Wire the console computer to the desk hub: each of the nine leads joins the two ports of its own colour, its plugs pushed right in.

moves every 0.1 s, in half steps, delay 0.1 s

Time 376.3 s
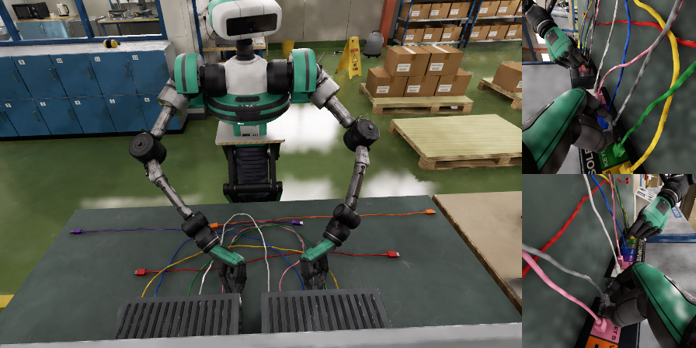C536 R474687364502571430600499502004t515534624i515561625m507545562r490543555l478542551e401623458 L532686366500571429600498498004t516466624i515439626m507454562r490457556l478458551e585624471

R499498493 L499496493
R501498492 L501498492
R499500490 L502500490
R498500488t501515495i502485495m500500501 L502500490t500485495m500501501
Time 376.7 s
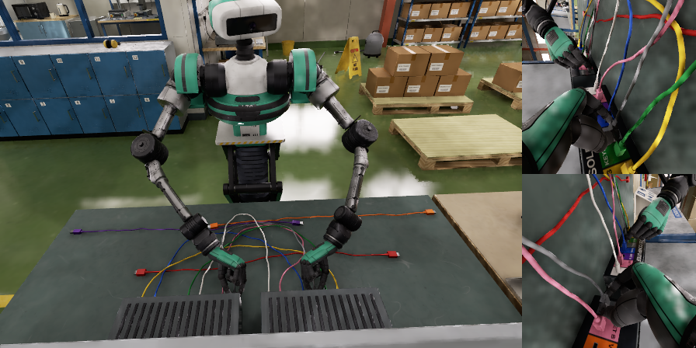C536 R474687362503571430600499503004t515534624i515561625m507545562r490543555l478542551e402624457 L532686364500571429600498498004t517466624i515439626m507454562r490457556l478458551e583624470

R498500488t501518493i503482493 L502500490t500484495i503517494
Rt501521492i504479492 Lt500481493i504520492
Rt501524490i504477490 Lt500478492i504523491
Rt501526489i504474488 Lt500475490i504526489
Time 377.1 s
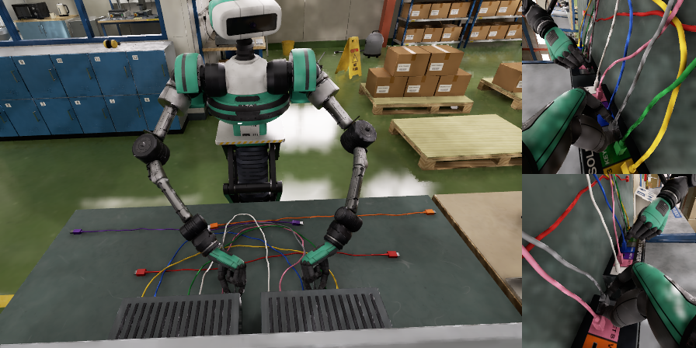C536 R474687362503571430600499503003t517535624i516561625m507545563r490543555l478542551e403624457 L532686364500571429600498498003t517466624i516439626m507455563r490457556l478458551e582624469

Rt502529487i505471486 Lt501472488i505528487
Lt501469486i506531485
hold
hold
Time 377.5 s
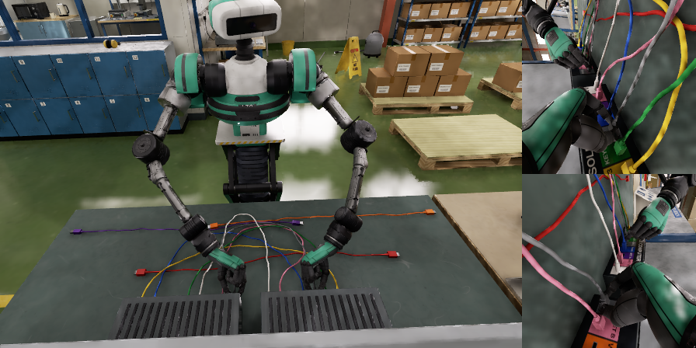C536 R474687362503571430600499503003t517535624i516560625m507545563r490543555l478542551e403624457 L532686364500571429600498498003t517465624i515440625m507455563r490457556l478458551e583624469

R497498490502498499500t502531486i506470485 L501500492500502497500t501468485i506532484
R494498490500496500500t502532485i506469484 L502500490500504494500t502467484i507534483
R495500488499494508500 L504500489500504494500i507534482
R495502488499494517500i506468484 L504502489499504496500t502467484
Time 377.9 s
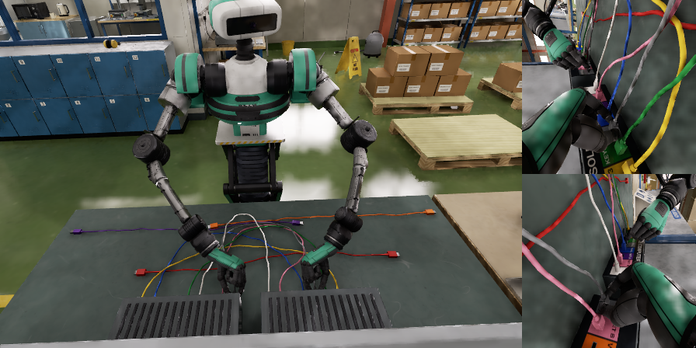C536 R473686361504571430600499505003t517535624i516560625m507545563r490543555l478542551e403624457 L532686363500571430600497496002t517465624i516440626m507455563r490457556l478458551e582624469

R498500488499496517500 L504502489499504496500
R500500487499496508500 L503502487499504496500
R500500487500496497500 L501502489499502496500
R497500487499498490500 L500500487500502497500
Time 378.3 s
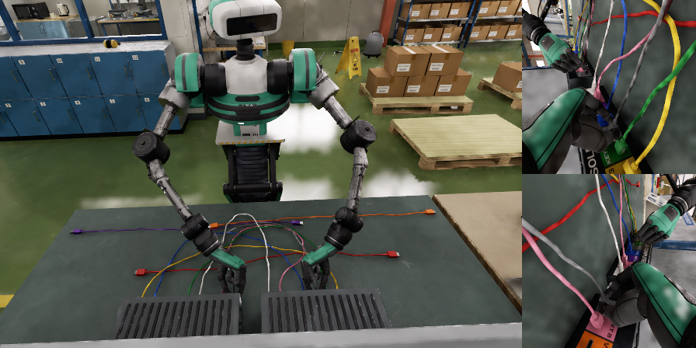C536 R473686361500572430599508509003t517535624i516560625m507545563r490543555l478542551e405622455 L532686363499571430600494493002t517465624i515439626m507455563r490457556l478458551e582623468

R497500487498500494500 L503500487
R497500487498500504500e502490493
Re502488490 Lt500467484i507535482
hold
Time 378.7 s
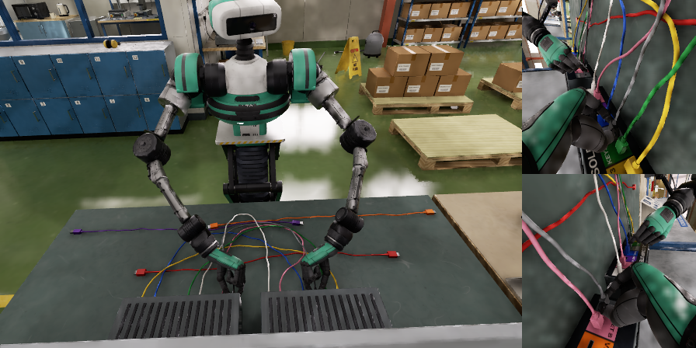C536 R473686361503571430599506511003t517535624i516560625m507545563r490543555l478542551e405622455 L532686363499571430599492491002t518465624i515439626m507455563r490457556l478458551e581623467

R498502488t500532484 L501502489499500498500
hold
Rt500533484i506467483 Lt500466483i507536480
R498500486498498501500t501534483i507466481 L501502486499500498500t500465483i507537480
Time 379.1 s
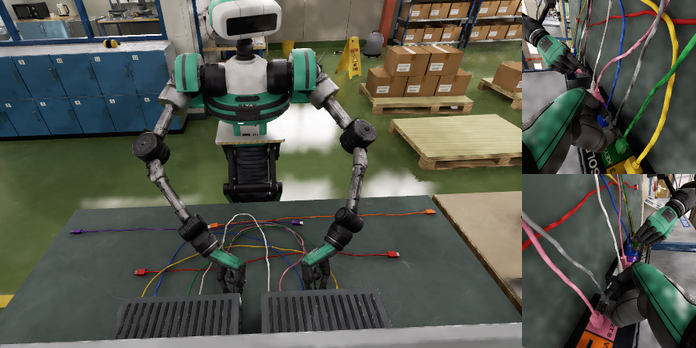C536 R473686361503571430599507511002t517535624i516561625m507545563r490543555l478542551e405622455 L532686363500571430599492491002t517465624i516440626m507455563r490457556l478458551e581623467

R499502483498496504500 L501502483499502496500t500465482
R497502481500496506500 L503502482499504496500i507537479
R495500478500496506500 L503502479499504496500
R496500477498496504500 L502502477499504496500
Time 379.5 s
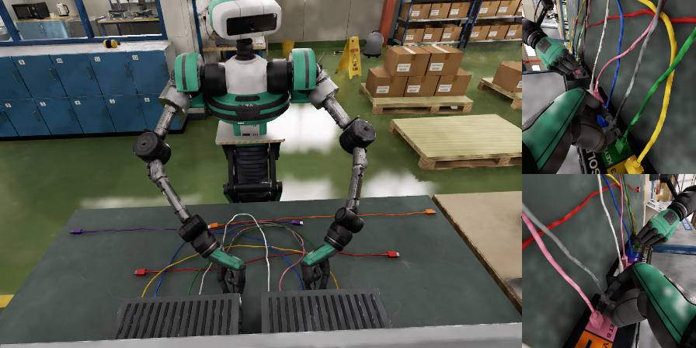C536 R473686361503572430599510514002t517535624i516560625m507545563r490543555l478542551e406621454 L532686363499571430599490489002t518464624i516439626m507455563r490457556l478458551e580623466

R498502476498498504500 L502502475500504494500
R497502474498498504500 L502502475499504496500t502465482i507537480
R497502474498498504500t502534482i507466482 L502502475499502496500
L502504475
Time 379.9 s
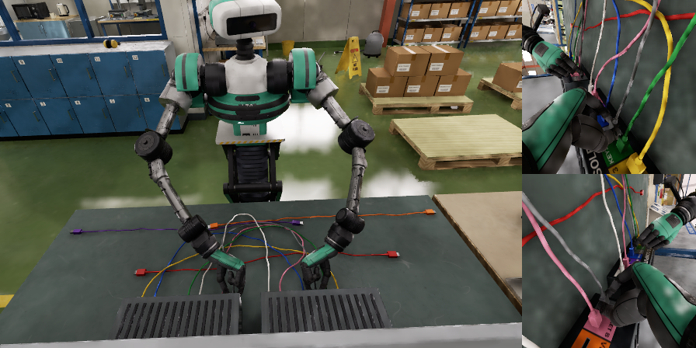C536 R473686360503572430598512516002t518535624i516560625m507545563r490543555l478542551e407621454 L532686362499572430598487485002t519464624i516439626m507455563r490457556l478458551e579622465

hold
hold
R494502484
hold
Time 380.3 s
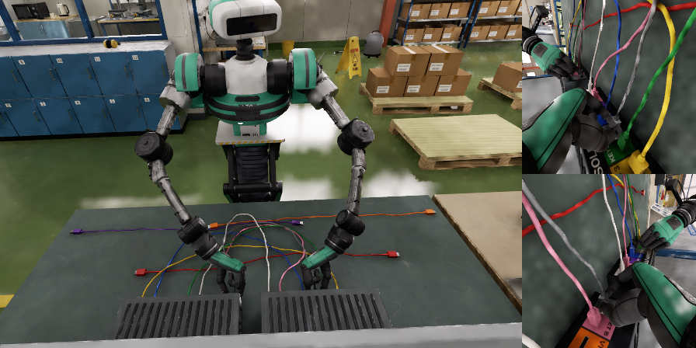C536 R473686359503572430598513517001t521537623i516561625m507545563r490543555l478542551e408621453 L532686361499572430598486485001t522464624i515439626m507455563r490457556l478458551e578622464

hold
hold
hold
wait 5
L504504489
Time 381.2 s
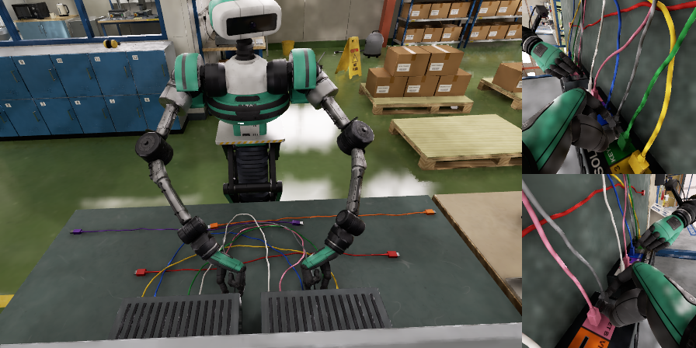C536 R473686359503572430598513517001t521537623i516561625m507545563r490543555l478542551e408621453 L532686361499571430598486485001t521464624i515439626m507455563r490457556l478458551e578622464

hold
R496502485 L504504489499500498500
R499502493 L505504488
R502502499 L505502488
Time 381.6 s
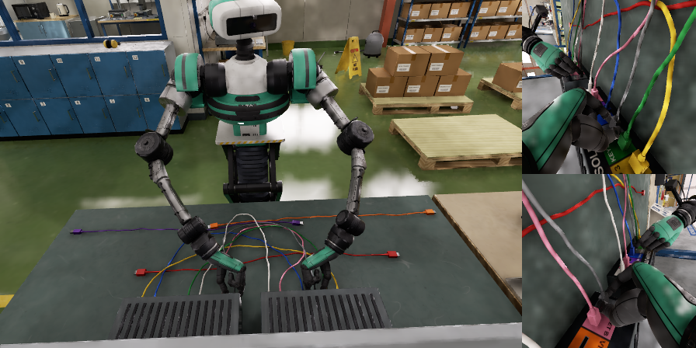C536 R473686359503572430598513517001t521536623i516561625m507545563r490543555l478542551e408621453 L532686360499571430598486484001t522464624i515439626m507455563r490457556l478458551e578622464

R502502499 L507502486500500497500
hold
Rt500533483i507466482 L506502485497500497500
Rt499526489i505473488m500500499 L507502484
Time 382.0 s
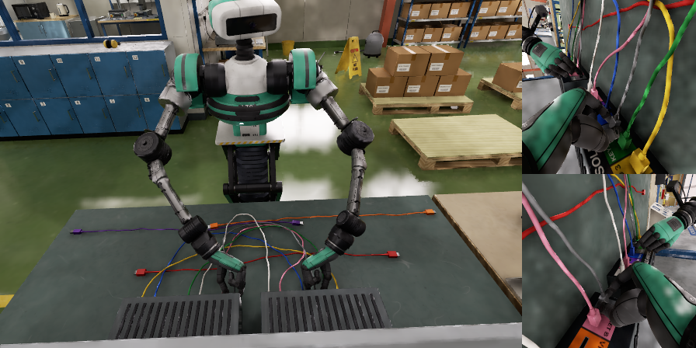C536 R473686359502571430598513517002t520536623i516561625m507545563r490543555l478542551e407621453 L532686360499572430597485483001t522463624i515439626m507455563r490457556l478458551e578622463

Rt498518494i504481493l500501499 Lt497466483
Rt498515495i503484494 L506502485499498498500
Rt498516494i502483494
Rt498521492i502479492m500500501l500499501
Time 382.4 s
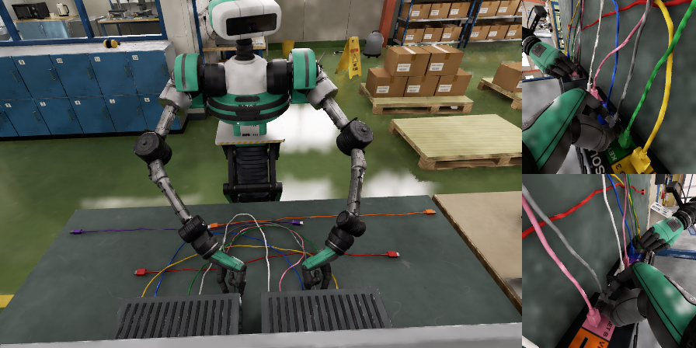C536 R473686360502571430598513516003t520535624i517561625m507545562r490544555l478543550e407621453 L532685360499571430597484482001t522463623i515439626m507455563r490457556l478458551e577622463

Rt498517494i502483494
Rt499516494
Rt499510497i502489497 Lt497478491i505527489
R502502499t500503499i501497499 L503502495t499495498i501507498
Rt500499500i500501500l500501500 L500500500t500501500i500499500
Rt500499500i500501500m500500499 Lt500501500i500499500
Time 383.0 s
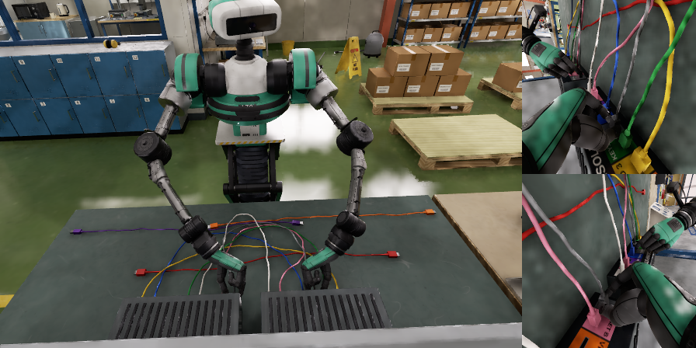C536 R473686360502571430598513516004t519535624i516562626m507545563r490544555l477542551e407621454 L532685360499571430597484483002t523463624i515437626m507455563r490457556l478458551e578622463

R500502500t500498500i500502500 L500502500t500502500i500498500
Li500498500
R498500501 L500502500t499504500i499497500
R498498507500506494500t500498500 L501500504501496504500i499496499
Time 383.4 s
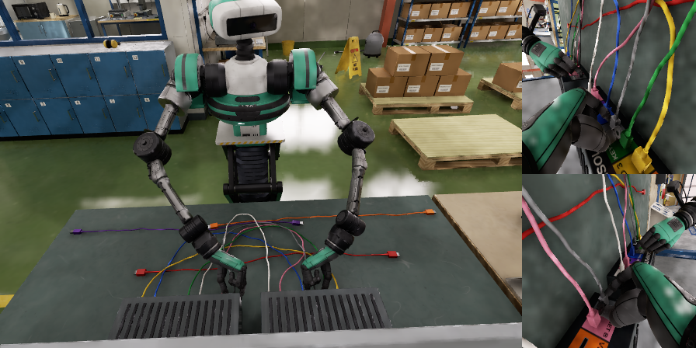C536 R474686360502571430598513516006t520533624i516564626m507545562r490544555l477543551e406621454 L532685360500571430597484483003t523464623i515436626m507455563r490457556l478458551e578622464

R499496514501512489500t500498500 L501498510499490508500t499505500
R498494520501516486500 L500496516499486511500i499496500
R499488524500516487500 L500496516499486511500t498505501i500498500m500501503r500501502l500501502
R500470534500514487500 L500496516500488513500t495500500i501503499m499501511r501503510l501503509
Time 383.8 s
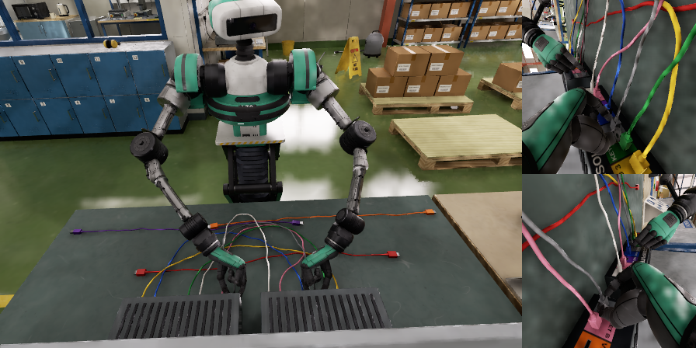C536 R473686362501571430599507509007t519532624i516564626m507545562r490544555l477543551e402621456 L532685361500571430599489489007t521467623i515434625m507455563r490457556l478458551e581622466

R495456546499514490500t499499500m500499504r500498502l500500501 L500490518499488514500t496487497i503516495m499501508r500502508l501502506
R472450557500516494500t497499500m500498507r500499503l501498503 L500474528499488511500t500474490i505528489m500500502r500500502l501500502e539486528
R448454559502518499500m499498508r500499505l502497506 L499458540499490508500t502471487i505529487m500500497r500500497l501499497e551470530
R426474552500524500500t497499501m499500504r500499504l501498504 L494448552498488504500t498513504i497489504m500500499r500501500l501500500
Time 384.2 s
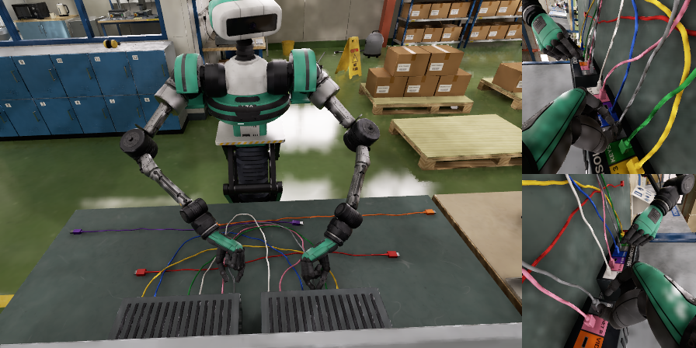C536 R471678372499571430600500498008t518531624i516564626m507544565r490542557l477542552e391620462 L532682366500571430600498499000t517457621i518447621m506457571r490459563l479460557e586622471

R412496545500530500500m500500502r500498506l501498503 L490456560498484501500i497489504m500499504r500500502l500501503
R406504540500532500500t499499500m500500502l501499503 L488474557501478502500r500499504l500501504
R406506537500532500500m500499503r500499504 L486494551503474503500m500500502r500500502l500500502
R407506539498532501500m500500502 L485502547501472502500m500500502r500500502l500500501e500544547
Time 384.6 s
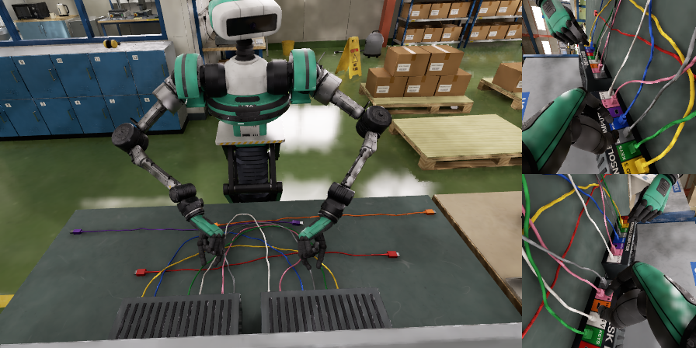C536 R453675382485571431598499479009t515530625i516564626m507543570r490540563l479539557e378622477 L531674378508571430599499511006t515468624i515438625m507456573r490459564l479461558e597615479

R406506540500532503500m500500502r500500502l500500501 L488504544500470500500r500501501
R406506540501532502500m500501502l500500501 L491504542499468498500
R406506540500534500500 L491504542499468498500
R406506540500534500500 L491506542500468500500
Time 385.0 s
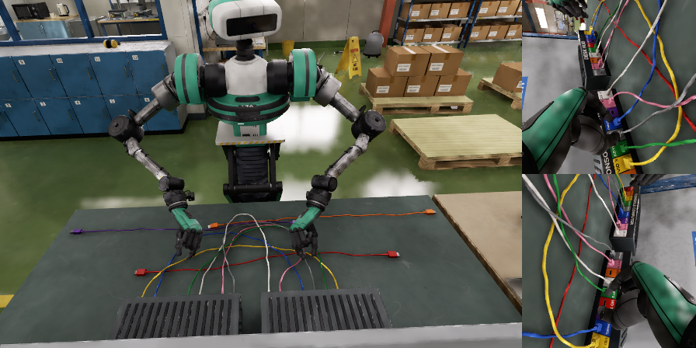C536 R432676391470571437590500456009t515530624i516564626m507543573r490540566l479539559e370620491 L529675388523571434595500532009t515470625i515437625m507456574r490460566l479461559e596624488

R406506540501532502500 L491506542500470500500
R407506539501532502500 L489506543499470498500
R407506539498532501500 L489506543499470498500
R404506538498532501500 L489504543499470498500
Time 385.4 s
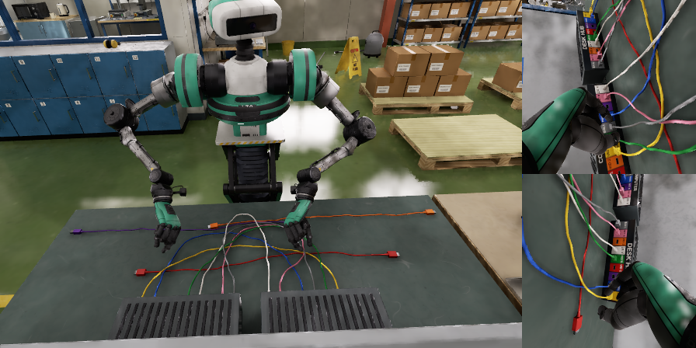C536 R411677400456572446577500436009t515530624i516564626m506543574r490540566l479539559e363612502 L528676397537571440585500553009t515470625i515437625m507456574r490460566l479461559e591634496

R404504538500532500500 L489504543499470498500
R404504538500534500500 L489506543500468500500
R406506540501534502500 L489506543500468500500
R406506540501532502500 L489506543500470500500
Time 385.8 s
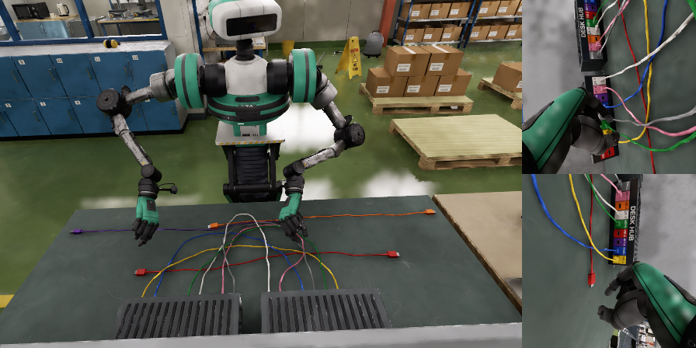C536 R390678409444571457560499420009t515530624i516564626m506543574r490540566l479539559e359599507 L526677407550571450571500571009t515470625i515437625m507456574r490460566l479461559e584641502

R404506538500532500500 L491506542500470497500
R404506538500534500500 L489506540500470497500e462524514
R404506538500532500500 L488506542500470500500
R406510540501530502500 L489506543500470500500
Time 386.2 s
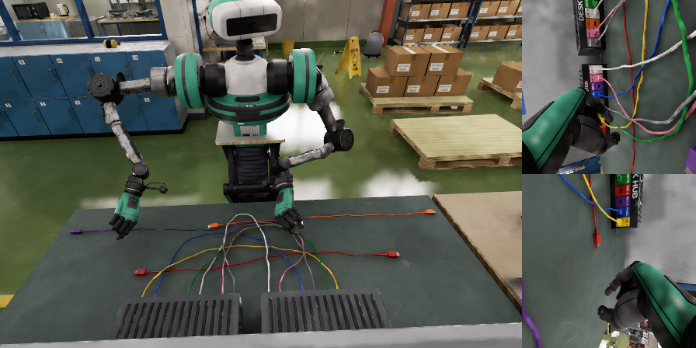C536 R369680418436571472539499408009t515530624i516564626m506543574r490540566l479539559e357585505 L525679416560571463553500585009t515470625i515437625m507456574r490460566l479461559e576647507

R403512540501530502500 L490510547500470500500
R404514538500528500500 L490514547500470500500
R404516538500524500500 L490518550502470499500
R407520539501522502500 L490520553500470497500
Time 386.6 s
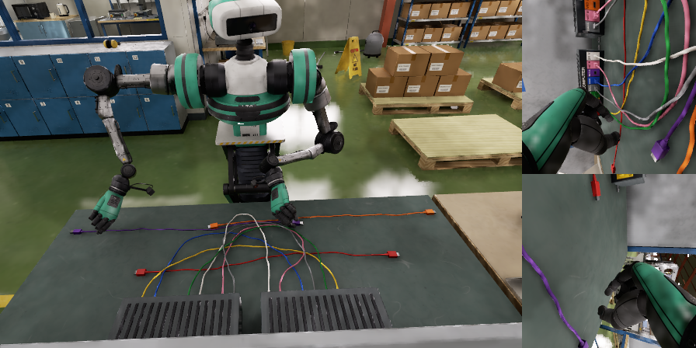C536 R348682427431571486519499402009t515530624i516564626m506543574r490540566l479539559e358578503 L523681427566571477533501595009t515470625i515437625m507456574r490460566l479461559e567652511

R412518538501520502500 L488522552500472500500
R428516532500518500500 L492520543500478500500
R447510521500512500500 L496514529502486499500
R475506511500506500500 L497508515502492499500
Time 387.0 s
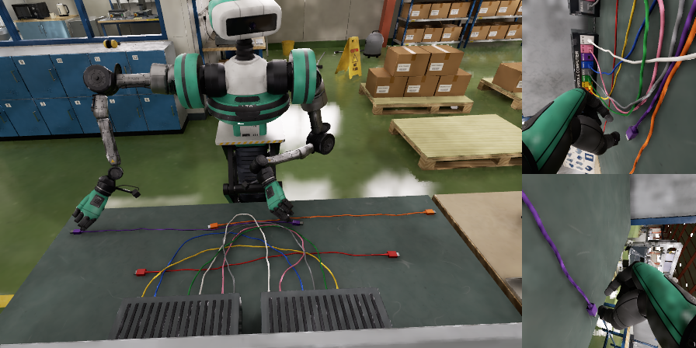C536 R328687436430571498503499400009t515530624i516564626m506543574r490540566l479539559e357578504 L521686439570571491512500599009t515470625i515437625m507456574r490460566l479461559e559654517

hold
R500498500
hold
R499502498t500496500i500503500 L502502499t500503500i500496500
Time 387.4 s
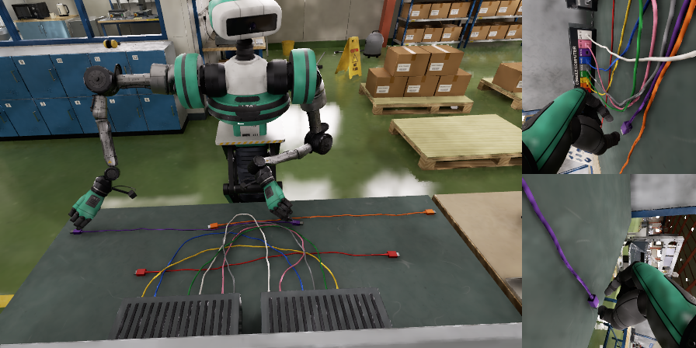C536 R326687437430571499501499400009t515530624i516564626m506543574r490540566l479539559e357578504 L521686440570571493510500600009t515470625i515437625m507456574r490460566l479461559e558655517

R489516496501500502500t500495500i500505500 L510516497500502500500t500505500i500494500
R479528491i499504500 L517530496500504500500
R481532493 L516534497
R485528494 L512530498500502500500e514496498
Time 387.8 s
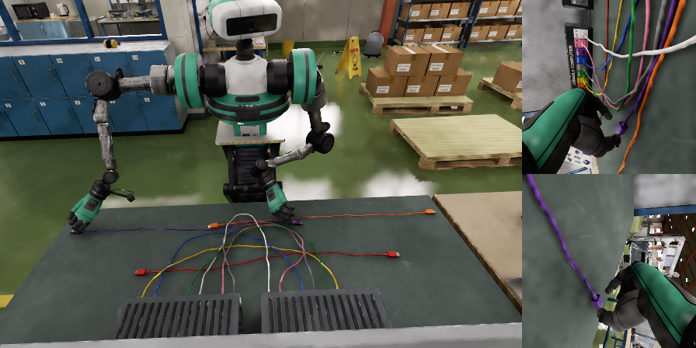C536 R323691436429571499501500400016t515525624i515569626m506543574r490540566l479539559e357582505 L523691439570571492511500599016t515475625i515431625m507456574r490460566l479461559e560654518

R492524496 L507526499
R499520498 L503520500
L500510500
hold
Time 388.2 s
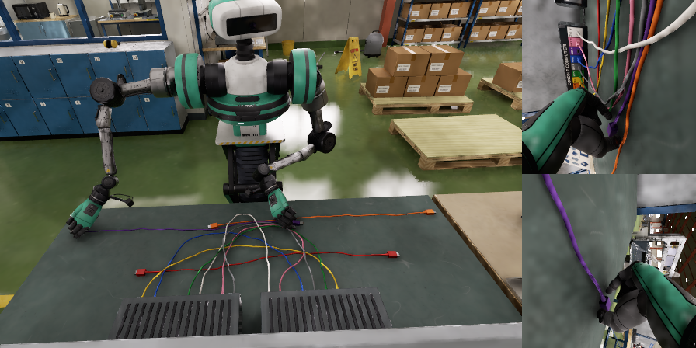C536 R322695435429571499501500400016t514525624i515568625m507543574r490540566l479539559e357589507 L524695439570571491512500599017t514475625i515431625m507456574r490460566l479461559e562654518

hold
R501502502502498499500t501503500i500496500 L500502500501508502500t501495500i500502501
R503500503502496499500t501505500i501495500 L501500502501512502500t501493500i500504501
R503500503i501494500 L501500502500510500500i500505500
